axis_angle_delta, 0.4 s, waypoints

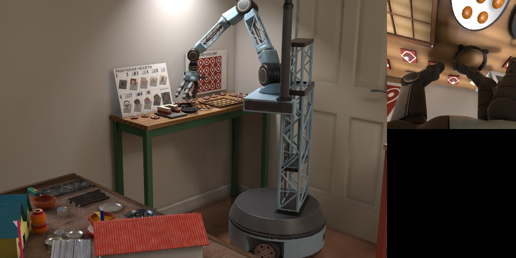R 656 -159 70, 7 -3 -100, 24 97 -1, 32, tips 0 -28 176, 30 125 157, 0 27 178, -30 125 157. Base. Camera -699 3164 770, 36 -90 -25, -93 -37 0

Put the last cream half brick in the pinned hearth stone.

position: 5.6 2.9 -0.5; rotation: 0.09 -0.20 0.98 30.2; gripper: 3.2; thumb: 0.0 0.0 0.0; index: 0.0 0.0 0.0; middle: 0.0 0.0 0.0; ring: 0.0 0.0 -0.1
base: 0.0 0.0 0.0
